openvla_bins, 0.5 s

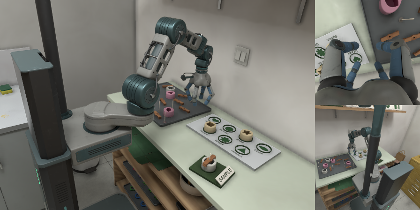R 217 -27 1340, -3 89 46, 48 -40 78, 70, tips 0 -45 158, 45 0 157, 0 45 157, -44 0 157. Base. Camera 713, 3 -88 -47

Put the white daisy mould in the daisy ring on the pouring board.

93 86 206 128 153 140 113 128 128 128 128 128 128 128 128 128 128 128 128 128 128 128
